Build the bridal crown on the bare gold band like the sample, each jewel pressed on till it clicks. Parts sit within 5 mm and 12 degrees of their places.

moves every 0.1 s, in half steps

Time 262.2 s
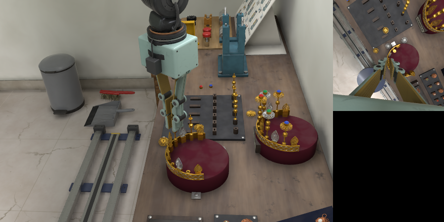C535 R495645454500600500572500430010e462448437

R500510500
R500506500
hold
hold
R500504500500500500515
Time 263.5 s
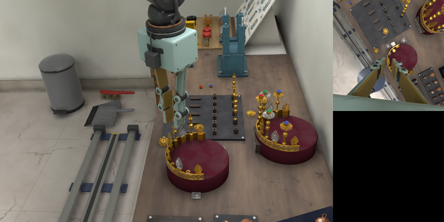C535 R495640454500600500572500430026e458444435

R516448512500498500500
R538458527500488500500
R565470546500476500500
R585486560498466501500
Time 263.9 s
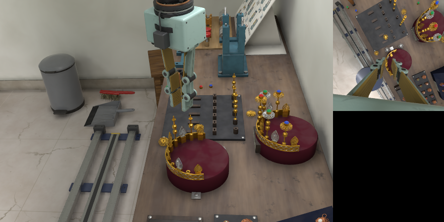C535 R503630460501600500578500437026e454441435

R592498565498458501500
R594506569502454499500
R591512568503454498500
R589518564503456496500
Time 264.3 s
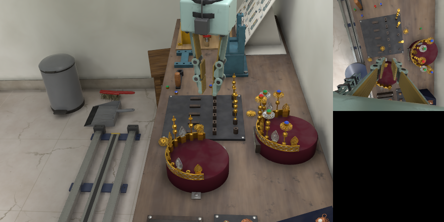C535 R523630474498600499594501465026e462451441

R585522562503460496500
R574526554503470496500
R559528543503482496500
R539528528503490494500
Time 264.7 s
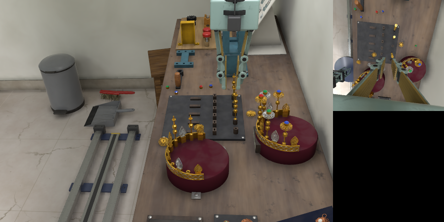C535 R538635485498600499599502487026e471463448

R522524515
R510516506503500496500
hold
R500502500
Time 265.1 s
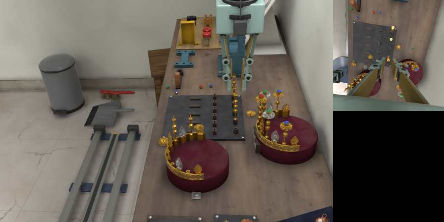C535 R541639487499600500599501489026e473466449

hold
hold
R500516500
R500534500
